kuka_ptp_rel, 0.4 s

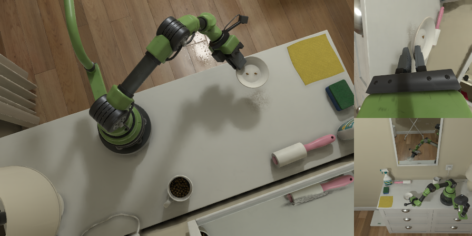R joints -29 68 74 -89 69 26, 426 71 101, 46 -66 -59, 34 -48 81, 13. Camera 115 -209 1041, 6 18 -98, 95 -33 0

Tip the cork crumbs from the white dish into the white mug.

PTP_REL {A1 7.67, A2 -10.69, A3 15.02, A4 5.84, A5 7.41, A6 6.06}
GRIP(0.0)
